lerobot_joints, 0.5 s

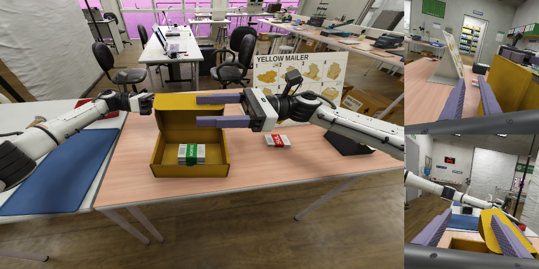R joints 73 50 -78 100 -12 43 -88, 459 4 1030, -3 100 -1, 100 3 0, 85. L joints 70 33 -73 52 -17 70 -74, 608 65 961, 5 -100 -3, -93 -6 36, 28. Torso joints 268. Base. Head 0 44. Camera 152 0 1240, 72 0 -70, 0 -100 0
{"right_j1.pos": 72.7, "right_j2.pos": 50.2, "right_j3.pos": -77.8, "right_j4.pos": 100.2, "right_j5.pos": -12.4, "right_j6.pos": 43.1, "right_j7.pos": -88.4, "right_grip.pos": 66, "left_j1.pos": 69.9, "left_j2.pos": 33.0, "left_j3.pos": -72.7, "left_j4.pos": 52.3, "left_j5.pos": -16.9, "left_j6.pos": 69.5, "left_j7.pos": -74.0, "left_grip.pos": 22, "t1.pos": 267.6, "forward.pos": 0.0, "left.pos": 0.0, "turn_left.pos": 0.0, "pan.pos": 0.1, "tilt.pos": 44.1}

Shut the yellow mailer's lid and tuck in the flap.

{"right_j1.pos": 70.0, "right_j2.pos": 53.0, "right_j3.pos": -77.5, "right_j4.pos": 105.8, "right_j5.pos": -12.7, "right_j6.pos": 39.9, "right_j7.pos": -89.4, "right_grip.pos": 67, "left_j1.pos": 70.0, "left_j2.pos": 34.8, "left_j3.pos": -73.9, "left_j4.pos": 56.5, "left_j5.pos": -17.4, "left_j6.pos": 70.7, "left_j7.pos": -70.1, "left_grip.pos": 37, "t1.pos": 267.4, "forward.pos": 0.1, "left.pos": -0.1, "turn_left.pos": 0.0, "pan.pos": 0.1, "tilt.pos": 44.1}
